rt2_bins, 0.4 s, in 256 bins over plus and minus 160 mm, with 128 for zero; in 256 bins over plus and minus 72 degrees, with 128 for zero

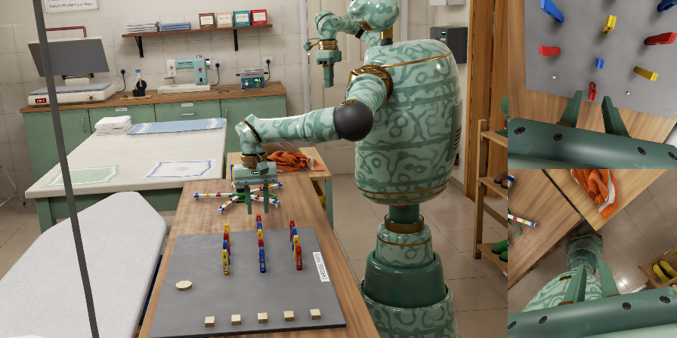R 299 -159 328, 0 0 -100, 0 -100 0, 21. L 282 503 88, -1 1 -100, 89 45 -1, 33. Base. Camera -371 1798 598, 44 -86 -27, -90 -44 -7

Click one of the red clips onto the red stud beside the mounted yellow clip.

0 128 128 128 128 128 128 206 128 128 102 129 128 129 178 128 128 128
